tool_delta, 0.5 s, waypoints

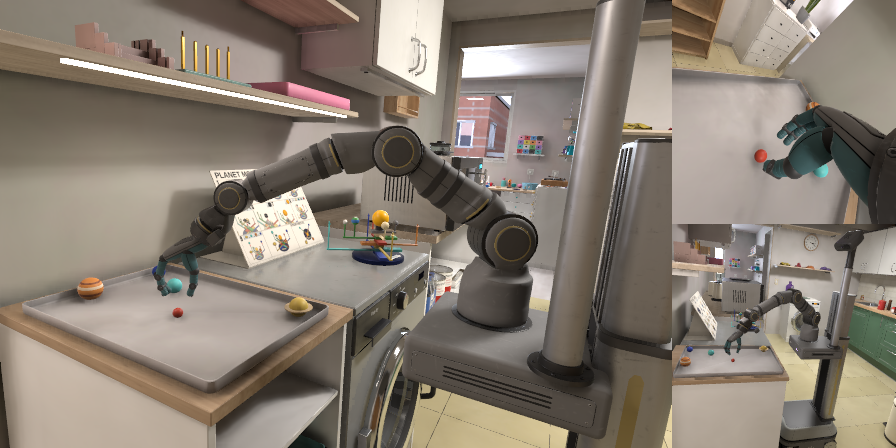R -294 288 756, 0 100 -1, -100 0 5, 35, tips 13 16 105, 18 63 106, 3 63 106. Base. Camera 348, 1 18 98, 100 -5 0

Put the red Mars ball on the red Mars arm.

R501500501500499500496t500502499i500498500m500498499 B500500500
